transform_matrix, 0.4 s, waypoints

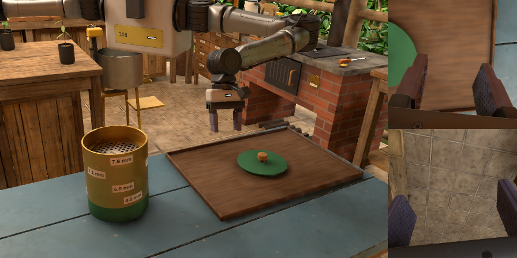R 520 -364 261, 2 1 -100, -32 -95 -2, 94. L 448 469 166, 26 19 -95, 57 -82 0, 54. Base. Camera 1329 708 589, -84 -32 -43, -37 93 4
right matrix: 0.946 -0.322 0.021 0.520 -0.322 -0.947 0.010 -0.364 0.016 -0.016 -1.000 0.261; gripper: 0.094
left matrix: 0.776 0.575 0.260 0.448 0.544 -0.818 0.186 0.469 0.319 -0.003 -0.948 0.166; gripper: 0.054
base: 0.000 0.000 0.000

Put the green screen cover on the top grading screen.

left matrix: 0.642 0.739 0.206 0.347 0.702 -0.674 0.230 0.574 0.309 -0.003 -0.951 0.098
